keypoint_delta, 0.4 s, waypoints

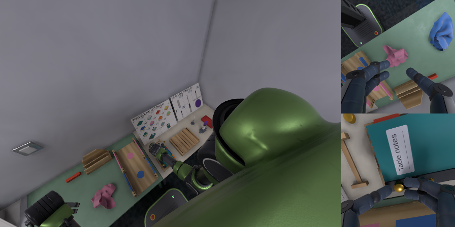R -134 1009 377, 0 100 0, 51 0 -86, 20, tips 0 -19 129, 12 18 131, -12 18 131. L -497 730 -2, 0 100 0, -100 0 -7, 32, tips 0 25 145, 12 -24 147, -12 -24 147. Base. Head -39 50. Camera 1814, 0 77 64, 100 0 0

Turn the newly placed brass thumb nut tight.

R499504500511500482491500517t500508501i500491500m500493500 L500500500495500500504500501t500500500i500500500m500500500 B500500500
